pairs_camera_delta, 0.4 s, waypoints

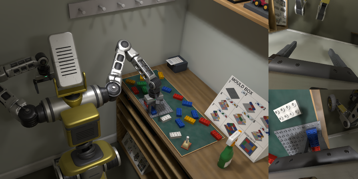R 116 128 1734, -2 78 63, -91 24 -33, 31. L -519 -5 1645, -3 78 63, -89 27 -38, 110. Base. Camera 1216, 3 -78 -63

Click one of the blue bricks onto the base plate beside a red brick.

R: position x=+0 y=-1 z=+1 rotation rx=+0.3 ry=-0.1 rz=+0.2 grip=+14 | L: position x=+0 y=-1 z=-1 | base forward=+0 left=+0 turn_left=+0.0
